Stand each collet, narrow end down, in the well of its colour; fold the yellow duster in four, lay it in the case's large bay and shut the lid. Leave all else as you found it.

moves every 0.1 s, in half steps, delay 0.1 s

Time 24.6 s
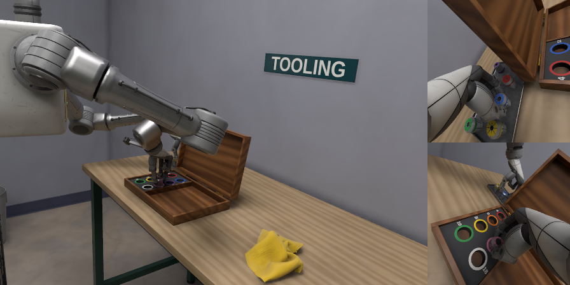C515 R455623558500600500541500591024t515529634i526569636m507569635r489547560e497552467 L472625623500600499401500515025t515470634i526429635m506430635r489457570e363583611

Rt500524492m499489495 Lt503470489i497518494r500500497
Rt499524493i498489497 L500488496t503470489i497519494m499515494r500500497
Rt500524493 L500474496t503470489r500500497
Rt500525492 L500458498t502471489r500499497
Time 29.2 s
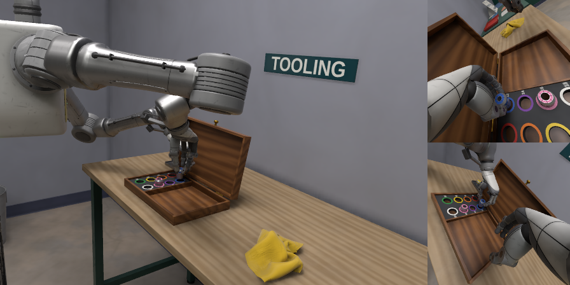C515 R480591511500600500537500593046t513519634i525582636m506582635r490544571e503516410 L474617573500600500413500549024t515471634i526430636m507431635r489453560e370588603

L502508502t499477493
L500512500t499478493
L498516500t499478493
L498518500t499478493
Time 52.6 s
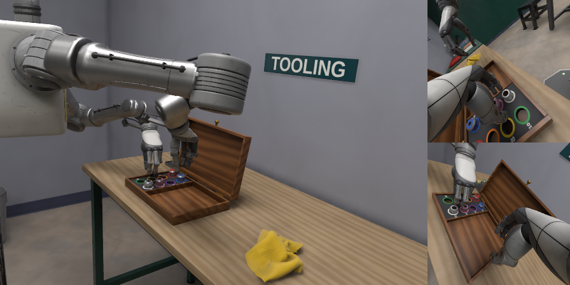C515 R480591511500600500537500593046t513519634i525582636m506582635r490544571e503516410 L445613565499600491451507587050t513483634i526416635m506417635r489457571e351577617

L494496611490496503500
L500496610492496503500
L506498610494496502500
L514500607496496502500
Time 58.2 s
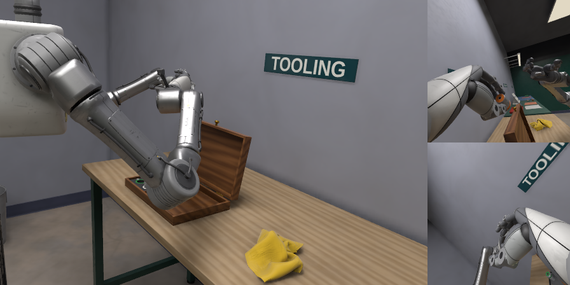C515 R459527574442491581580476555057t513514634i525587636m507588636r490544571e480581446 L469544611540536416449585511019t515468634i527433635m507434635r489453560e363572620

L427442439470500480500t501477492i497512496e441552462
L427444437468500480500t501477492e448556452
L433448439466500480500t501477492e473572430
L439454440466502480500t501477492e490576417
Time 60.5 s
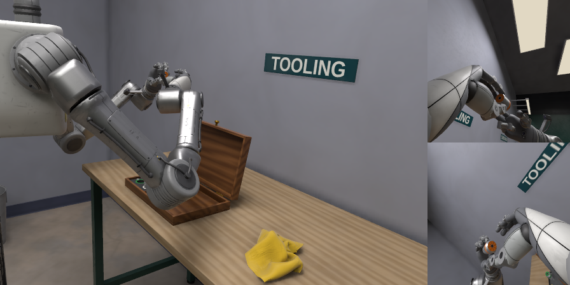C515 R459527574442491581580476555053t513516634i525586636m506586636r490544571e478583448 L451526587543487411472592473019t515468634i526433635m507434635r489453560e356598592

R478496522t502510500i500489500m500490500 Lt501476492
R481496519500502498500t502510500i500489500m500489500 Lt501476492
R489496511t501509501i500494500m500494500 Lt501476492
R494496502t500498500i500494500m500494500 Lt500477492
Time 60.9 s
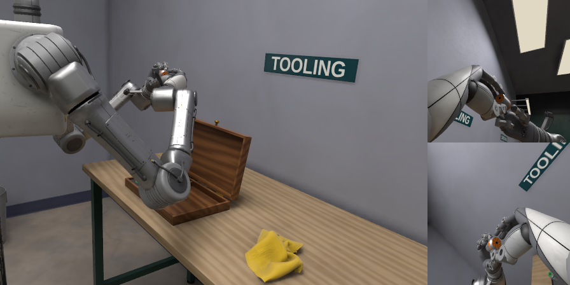C515 R455526579444491583582476552029t515527634i526572636m506572636r490544571e474586454 L451526587543487411472592473019t515468634i526433635m507434635r489453560e356598592

Rt500504499i500495499m500497499 Lt500477492
R498498498t501518495i499490497m500492497r500500497 Lt500477492
Rt503530490i498487495m500488495 Lt500476492
Rt503531489i498486495m500488495r500500497 Lt500476492
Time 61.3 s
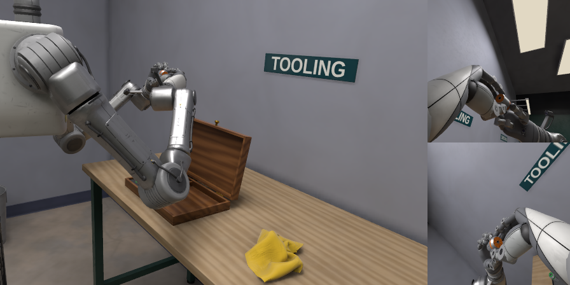C515 R455526580444492583582476552025t515528634i526569636m507569635r490544569e473586454 L451526587543487411472592473019t515468634i526433635m507434635r489453560e356598592

Rt503531489i497484495m499486494r499500497 Lt500476492
Rt503530489i497483495r499500497 Lt500477492
Rt503529490i497484495r500500497 Lt500477492
Rt503527491m500487495r500501497 Lt500477492
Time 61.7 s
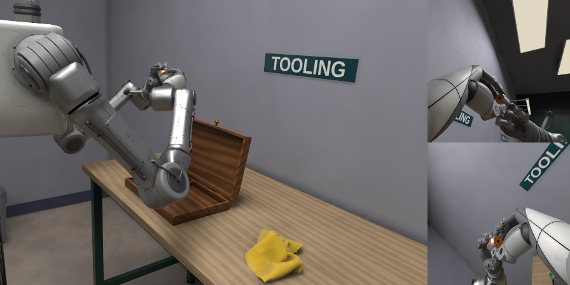C515 R455526580444492583582476552023t515530634i526570636m506569635r489544566e473586454 L451526587543487411472592473019t515468634i526433635m506434635r489453560e356598592

Rt502526491i498485495m500489495r500501497 Lt500476492
Rt502524492i498486496m500490496r500501497 Lt500476492i498513496
Rt502523493i498487496 Lt500488497i499507498m500505498
Rt502522493r500501498 Lt500501500i499500500m500501500
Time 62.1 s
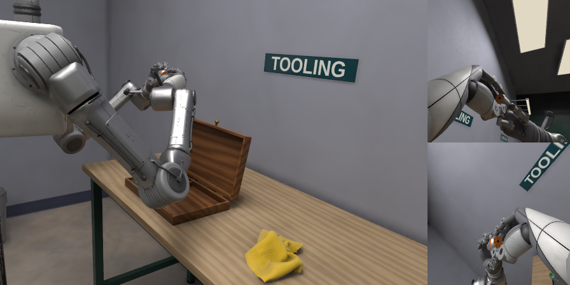C515 R455526580444492583582476552024t515529634i527569636m506569635r489545562e473586454 L451526587543487411472592473019t515468634i526433636m507434635r489453560e356598592

Rt502522493i497488496m500491496 L498498496i499499500m500499500
Rt502521494m501491497r500501499 Li500499500
Rt502521494 Lt500499500i500499500m500499500
Rt502522493 Lt500500499i500499500m500499500
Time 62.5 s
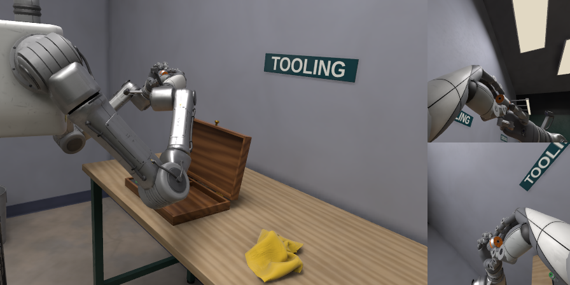C515 R455526580444492583582476552024t515529634i526569636m507569635r489546560e473586454 L451526587543487411472592473023t515471634i526431636m506432635r489453560e356598592

Rt502522493 Lt499504500i500495500m500495500
Rt502522493 Lt499508500i500492500m500489500r500502505
Rt502523493i498487496 Lt498510500i500489500m500488500
Rt502524493m499490496 Lt498510500i500489500m500489500r500501506
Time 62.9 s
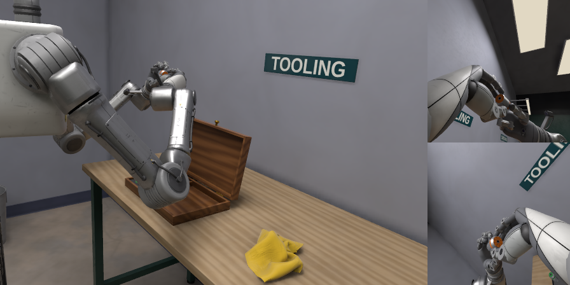C515 R455526580444492583582476552024t515529634i526569636m507569635r489547560e473586454 L451526587543487411472592473036t514476634i526425636m506424636r489455563e356598592

Rt502524493 Lt499509500i500490500m500491500r500501506
Rt502524493 Lt499505500r500501505
Rt502524493
Rt502524493 Lr500501502
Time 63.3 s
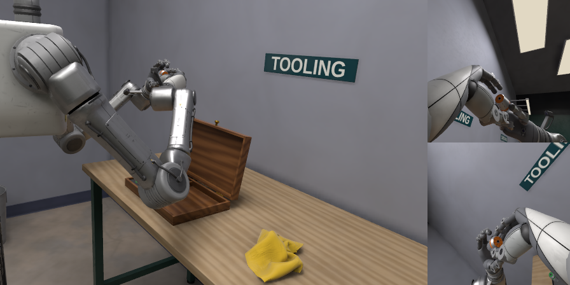C515 R455526580444492583582476552024t515529634i526569636m506569635r489547560e473586454 L451526587543487411472592473057t513486634i526413636m507413636r489456570e356598592

Rt502524493
Rt502523493
R500498494t502523493
Rt502523493
R505498488t502523493 L492496505502500500500
R514500475498500498500t502523493 L483496519504500502500
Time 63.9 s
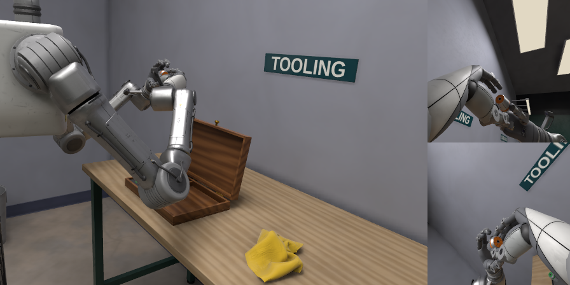C515 R455526579444492583582476552024t515529634i526569636m506569635r489547560e474586453 L450526587543487411472592473057t513486634i526413636m507413636r489457572e356598592

R516506471493498490500t502524493m500491497 L482500527511498507500
R510512477486494479500t502524493 L488510523519496517500
R505526488480490471500t502523493 L498524522526494522500
R502542494478490470500t502523493 L504540528530492522500
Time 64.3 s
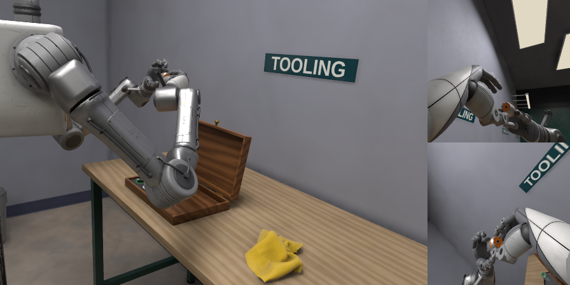C515 R458529575442503582578472556024t515529634i526569636m506569635r489547560e485575445 L448528593545499411465592481057t513486634i526413636m507413636r489457572e350593600

R500554496478490470500t502523493 L508556533530492522500
R498564496478490470500t502523493 L509570537530492524500e473462544
R498570498478490470500t502522493 L511578539532494524500
R496574498478490470500t502522493e546416497 L513582541532494524500
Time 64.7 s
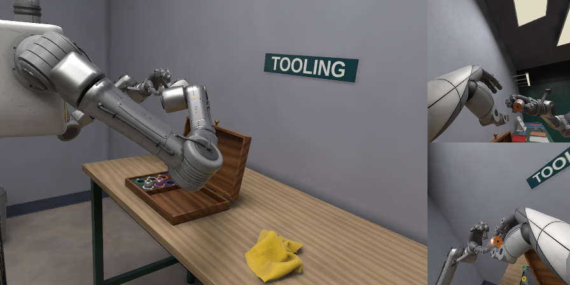C515 R458543575440529575567466566024t515529634i526569636m506569635r489547560e496560440 L450542601548525416451587498057t513486634i526413636m507413636r489457572e344585608

R496572500478490470500t502522493e541416507 L517586541532492524500
R494570500476488470500t502523493e535420517 L517586541532492524500
R494564500476488470500t502523493e530422526 L517582539532492524500
R494558500476488470500t502523493 L517580537532492524500
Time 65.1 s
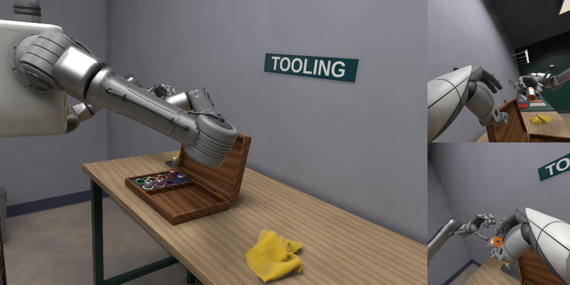C515 R457560575444553564553465577024t515529634i526569636m506569635r489547560e503545443 L454562610545550426437576513057t513486634i526413636m507413636r489457572e343580614

R496550500478488472500t502522493 L514576533532492524500
R494546498478486472500t502522493 L512570529532492524500
R494538500476486470500t502523493 L512562527532492524500
R494534500476486470500t502523493 L512556523532492524500
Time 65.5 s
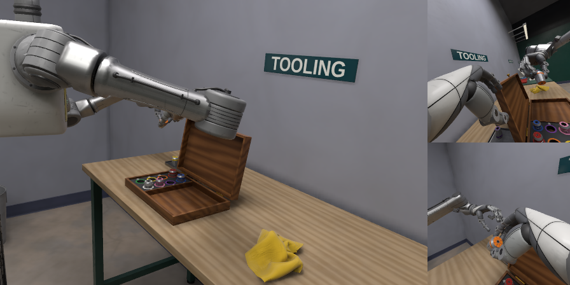C515 R457572575452573549539468586024t515529634i526569636m506569635r489547560e507530452 L457579618538572442424560524057t513486634i526413636m507413636r489457572e343574618

R496530502478486470500t502523493 L511550519532492524500
R494530502478486472500t501522493 L509544515532492524500
R494534502478486472500t501522493 L509544513532492524500
R494540502478484472500t501523493 L509544513532492522500
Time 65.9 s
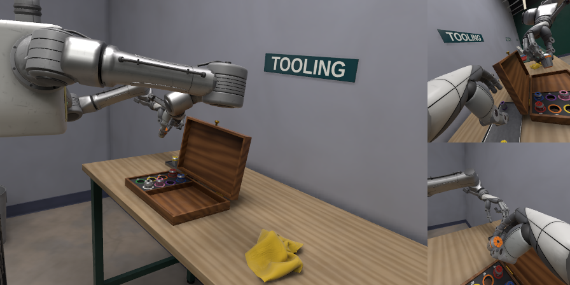C515 R457580576465588531524476594024t515529634i526569636m506569635r489547560e507516463 L459590624526588461414539531057t513486634i526413636m507413636r489457572e345569622

R494550504480484471500t501523493 L511548513532492522500
R494562504480482471500t501523493 L511556515532492522500
R492576505480482471500t501523493 L513564517532492524500
R492586507482482471500t501522493 L513572517532492524500
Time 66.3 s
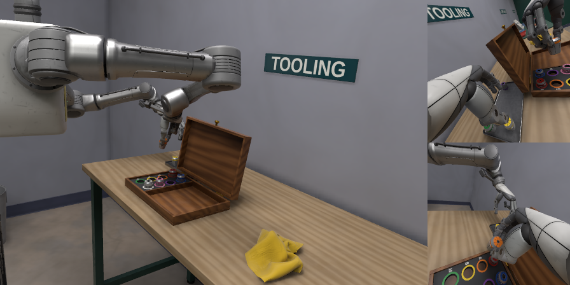C515 R457593576481597514508488599024t515529634i526569636m506569635r489547560e503511477 L461602629513598483407518533057t513486634i526413636m507413636r489457572e349568624

R492586507484482473500t501522493 L511568513525494518500
R494574504486482477500t501522493 L506554506517496513500
R494560500491488483500t501523493 L502532498511498507500
R496552498t501523493 L500512496
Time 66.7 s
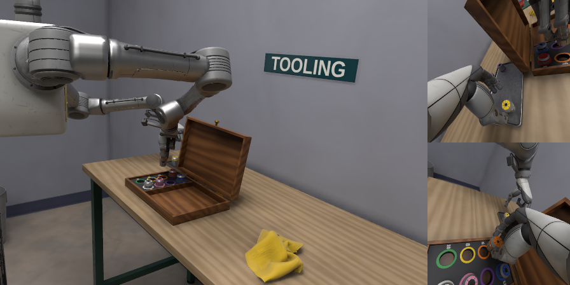C515 R456610578498600501494499600024t515529634i526569636m506569635r489547560e497515489 L462616632500600498405501530057t513486634i526413636m507413636r489457572e354570623

R496538496500498498500t501523493
Rt501522493 L500498496
Rt501522493
Rt501522493
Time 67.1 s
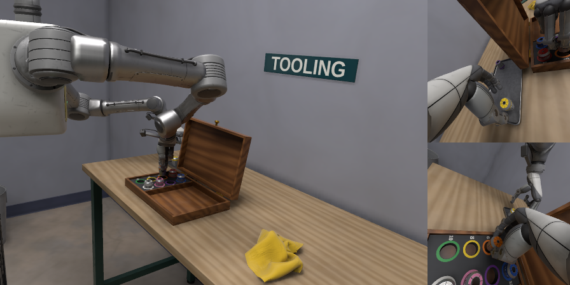C515 R456617578500600500492500600024t515529634i526569636m506569635r489547560e496519490 L462617632500600499405500530057t513486634i526413636m507413636r489457572e354570622

Rt501522493
Rt501522493m501491496
Rt501522493
Rt501522493 L500496498
Rt501523493
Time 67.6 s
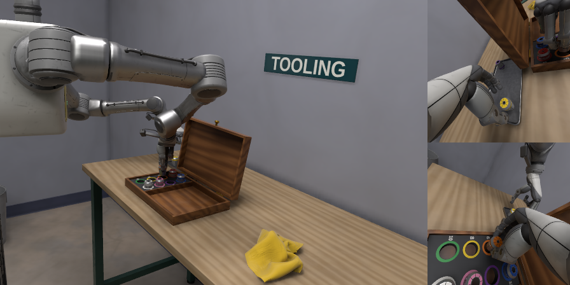C515 R456617578500600500492500600024t515529634i526569636m507569635r489547560e496519490 L462617632500600499405500530057t513486634i526413636m507413636r489457572e354570622

Rt501523493 L498496498
Rt501523493
Rt501523493
Rt502523493 Lt500498500i500502500m500502500
R500500496t502523493m499491497 L500510498t501494500i500505500m500506500
R500504498t502523493 L500522498t501491500i500508500m500509500
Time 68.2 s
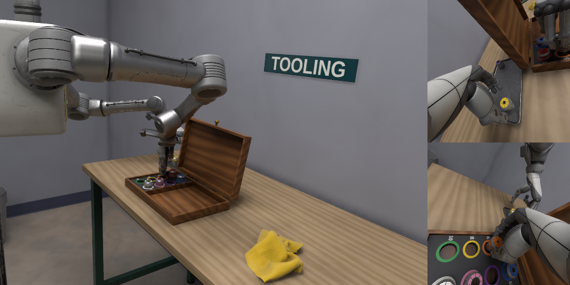C515 R456617578500600500492500600024t515529634i526569636m507569635r489547560e496519490 L462618632500600499405500530053t513484634i526415636m506415636r489457572e354570622

R500510498t502523493 L500530498t502490500i500510500m500510500
R498512498t502522493 L500528498t502490500i500511500m500510500
R498516496t502522493 L500522496t502490500i500511500m500510500
R498518496t502522493 L500512496t501491500i500506499m500506499
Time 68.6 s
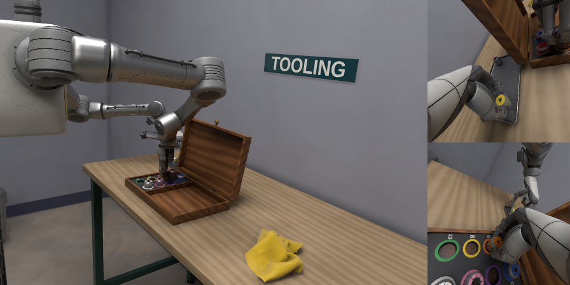C515 R456620578500600500492500600024t515529634i526569636m507569636r489547560e496521491 L462624632500600499405500530028t515472634i526428636m506428636r489457572e354572621

R498514496t502522493 Lt500501499m500501499
R500508496t502522494 Lt501489497i499506498m500505498r500499498
R500504496t502522494 L498500498t502477492i498512496m500511495r500500497
Rt502522494 Lt503468489i497515495m500514494r500500497
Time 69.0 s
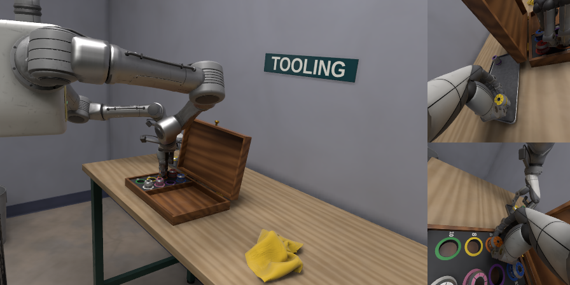C515 R456623578500600500492500600024t515529634i526569636m507569636r489547560e495523491 L462624632500600499405500530025t515471634i526430635m507430635r489456570e354573621

Rt502522494i497487496 Lt503469489r500500497
Rt502521494 L500494496t503469489i498516496m499514495r500500497
Rt502521494m500492497 L500482496t503470489r500500497
Rt502521494 L500468498t503470489i498516495r500500497
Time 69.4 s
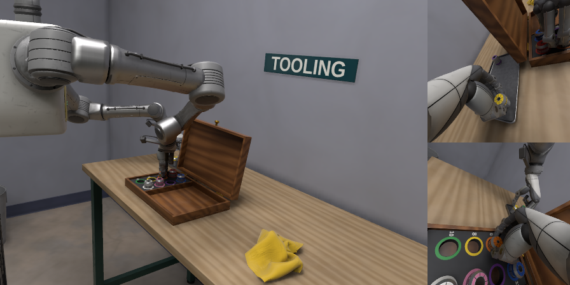C515 R456623578500600500492500600024t515529634i526570636m507569636r489547560e495524491 L462624632500600499405500530024t515470634i527431636m506430635r489457566e354572621

Rt502521494 L500454498t502472490i497515495r500499497
Rt502521494 L500448496t502475491i497514495m500513495r500499497
R498496496t502521494 L500450496t502476492i497513495m500511495r500499497
Rt502521494 L498460498t502477493i498512496m500511496r500499498
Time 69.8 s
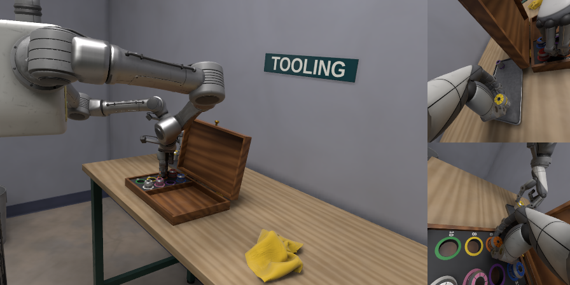C515 R456623578500600500492500600024t515529634i526570636m507569636r489547560e495524491 L463614632500600500405500530024t515470634i526431636m507430635r489455562e354569623

Rt502521494 L498476498t502478493m500510496r500499499
Rt502521494 Lt502477493r500498499
Rt502521494 Lt502477493
Rt502521494 Lt502478493
Rt501516496i498490498m500494498 L498496494t502478493
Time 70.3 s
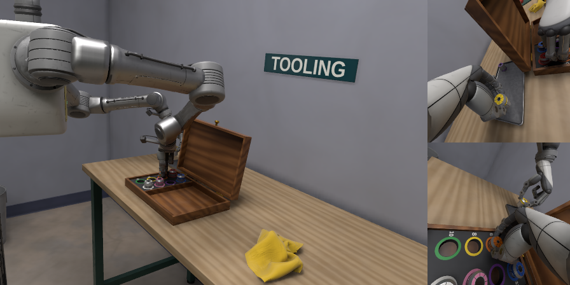C515 R456623578500600500492500600024t515529634i526570636m507569636r489547560e495523491 L462612633500600499405500530024t515471634i526431635m507430635r489453560e354568624

Rt500505499i499497499m500498499 L487492481500506500500t502477493
R498496496t500499500i500500499m500501500 L473488464498512500500t502476492m499511495
Ri500501500 L458484441496516498500t502476492
R498490496m500501500 L444482424496518498500t502476492
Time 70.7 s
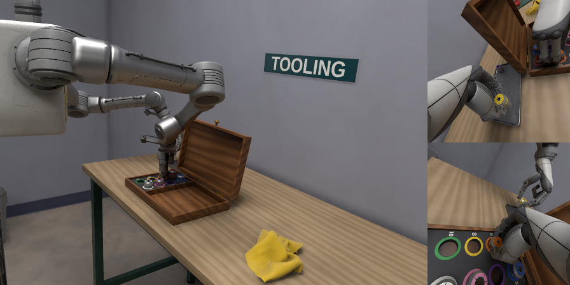C515 R456623578500600500492500600028t515527634i526571636m506570636r489547560e495523491 L459611628500600499406500535024t515471634i526431635m507430635r489453560e349567624

R498470496t500500499i500501500 L440484414496520500500t502476492
R499450492500502500500t500498500i500502500m500503500 L445488408496522500500t502475492i497513496
R509444465500508500500t499494500i500507500m500507500r500499503 L465492400498520500500t502475492
R521450434500514502500t499492500i500509499m500510499r500499506 L482496395500518500500t502475492
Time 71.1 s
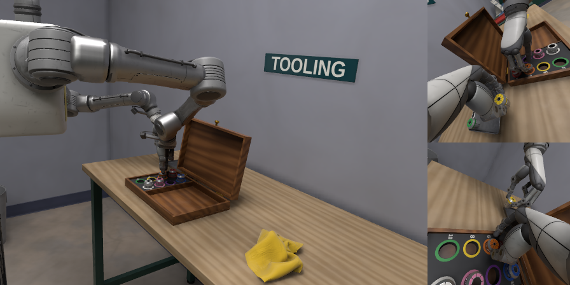C515 R456616577500600500493500600031t515526634i526573636m506573636r489547560e498518488 L448608610501600497413502549024t515470634i526431635m506430635r489453560e339568623

R531454409500514502500i500507499r500499506 L496498390500516502500t502475492
R535458397500514502500t500498500m500504500r500499506 L500498388500514502500t502475492
R534462393500514502500r500499505 L500498390502512500500t502475492e530538476
R532464393498514502500r500499504 L498500396502512500500t502475492e530542470
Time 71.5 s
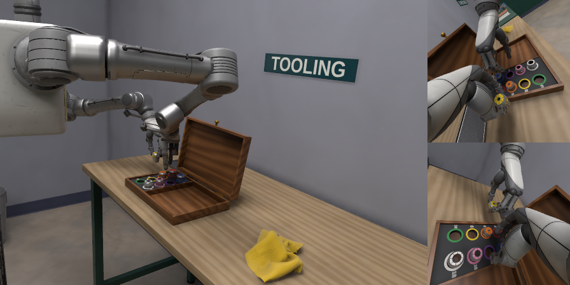C515 R463607559499600501504499600046t513519634i526582635m507582635r489545568e506512467 L447608588500600498418501558024t515470634i526430636m506430635r489453560e343574619

R532464395498516500500r500499502 L497510410502512500500t502475492e528538472
R532464395498520500500 L497522430502510500500t502475492
R534468393498526500500 L497534458502508500500t502475492
R534466393498530500500 L499538484t502475492
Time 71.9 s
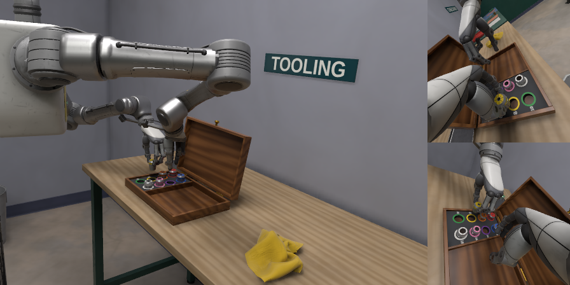C515 R470599538499600502517499599046t514520634i526582635m507582636r489544571e509507444 L446612571500600500423500564024t515470634i526430636m506430635r489453560e347581613

R534468393498526500500 L500526496t501475492
R533470397496520498500 Lt501475492
R526474414496516498500 Lt501475492m500511496
R517482437498514498500 Lt501475492
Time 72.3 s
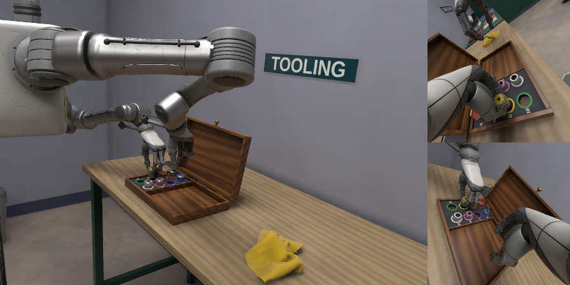C515 R478593517500600501534499594046t514520634i526582635m507582636r489544571e507502422 L447617570500600500424500565024t515470634i526430636m506430635r489453560e346582612

R509490465 L498498500t501475492
Lt501475492
R498500498498500500500 Lt501475492
R498500500 Lt501475492
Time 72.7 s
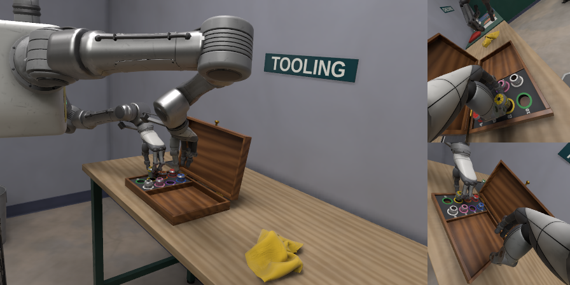C515 R480591510500600500538500592046t514520634i526582635m507582636r489544571e505500417 L447617570500600500424500564024t515470634i526430636m507430635r489453560e346582612

Lt501475492
Lt501475492
Lt501476492
R498500500 Lt501476492
Lt501476492
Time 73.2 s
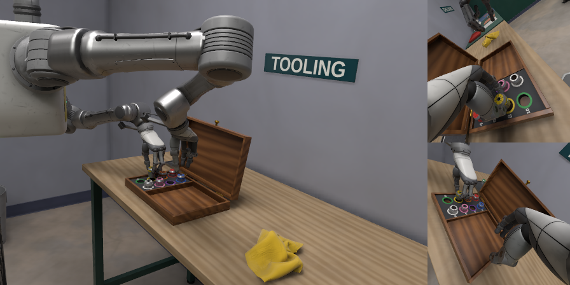C515 R480591510500600500538500592046t514520634i526582635m507582636r489544571e505500418 L447617570500600500424500564024t515470634i526430636m507430635r489453560e346582612

Lt501475492
Lt501475492
Lt501475492
L498498500t501476492
L498502502t500476492
L498508502t500476492
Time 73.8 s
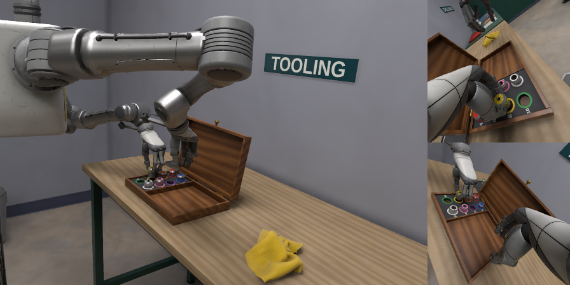C515 R480591511500600500538500592046t514520634i526582635m507582636r489544571e505500418 L447617571500600500424500564024t515470634i526430636m507430635r489453560e346582612

L498512500t500475492
L498516498t500475492
L498518498t500475492
L498518498t500475492
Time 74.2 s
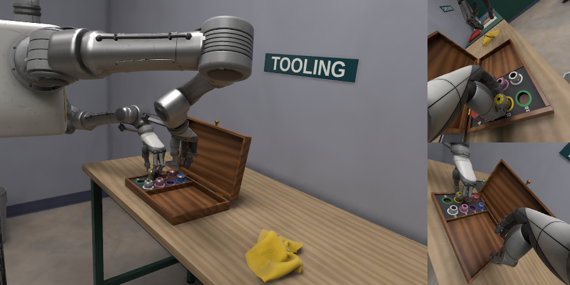C515 R480591511500600500538500592046t514520634i526582635m507582636r489544571e505500418 L447620571500600500424500564024t515470634i526430636m507430635r489453560e346583611

L500512498t500476492
L500506498t500476492
Lt500476492
Lt500475492
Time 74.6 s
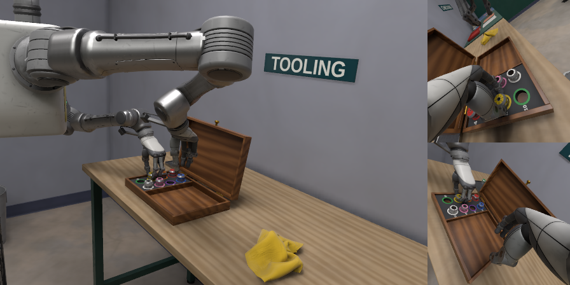C515 R480591511500600500538500592046t514520634i526582635m507582636r489544571e505500418 L447623571500600500424500565024t515470634i526430636m507430635r489453560e345584610

Lt500475492
Lt500475492
Lt500476492
Lt500476492
L498498500t500476492
Lt500475492
Lt500475492
L498498500t500475492
Lt500476492
Lt499481494i499510497m500508497
Lt500494498i500503499m500503499
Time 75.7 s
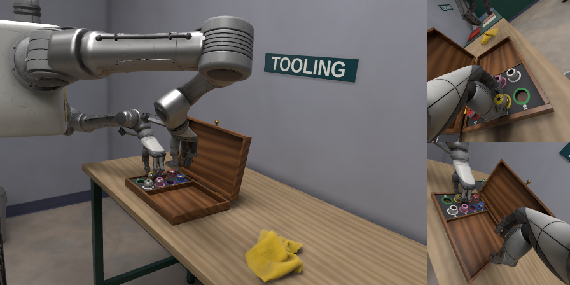C515 R480591511500600500538500592046t514520634i526582635m507582636r489544571e505500418 L447623571500600500424500565024t515470634i526430636m507430635r489453560e345584610

Lt500501500i500499500m500499500
hold
Lt500501500i499500500
Li499499500m500499500
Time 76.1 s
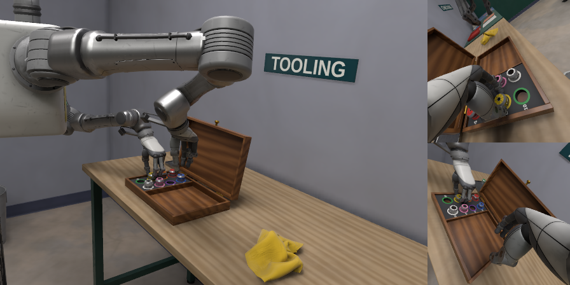C515 R480591511500600500538500592046t514520634i526582635m507582636r489544571e505500418 L447623571500600500424500564028t515472634i526428636m507428636r489453560e345584610

Lt500502500i500497500m500497500
Lt499506500i500492499m500493499r500501503
Lt499508500i500490499m500491499r500503506
Lt499508500i500491500m500492500r500503507
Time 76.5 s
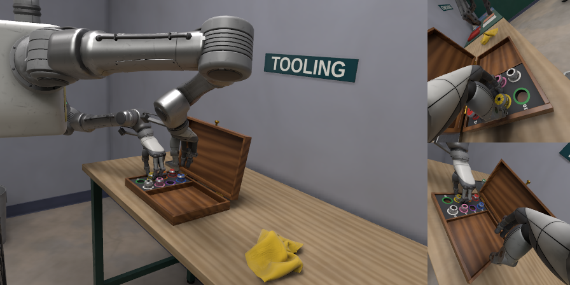C515 R480591511500600500538500592046t514520634i526582635m507582636r489544571e505500418 L447623571500600500424500564038t514476634i526423635m507423635r489454562e345584611

Lt499504500r500502507
Lt499504500i500499500
Lt499504501r500500503
hold
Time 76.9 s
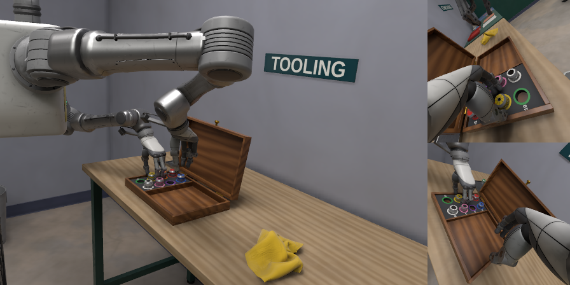C515 R480591511500600500538500592046t514520634i526582635m507582636r489544571e505500418 L447623571500600500424500564047t514480634i526417635m507417635r489457570e345584611

L498494500t499504501
L496476500t499505500
L496458504t500502500
L494456525498506496500t500499499
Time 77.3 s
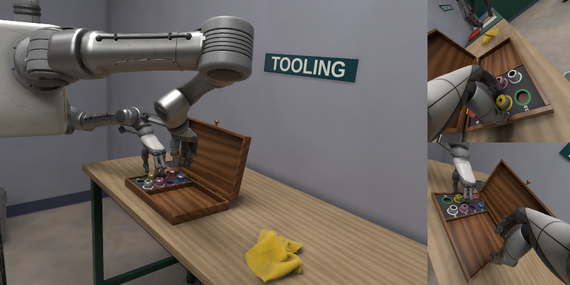C515 R480591511500600500538500592046t514520634i526582635m507582636r489544571e505500418 L447619571500600500424500564051t513484634i526417635m507417635r489457571e346582612

L492468551495514492500t500498500
L490482579495516490500e477450540
L493492599495514492500e481450538
L498498608496514494500e493452535
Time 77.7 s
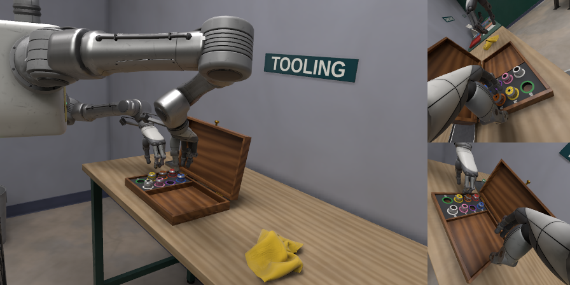C515 R480591511500600500538500592046t514520634i526582635m507582636r489544571e505501418 L445614586505600497431506572050t513482634i526417635m507417635r489457571e341572620

L506500606498512496500e508460529
L514502603500510496500
L521502601500510498500
L531500600500512498500
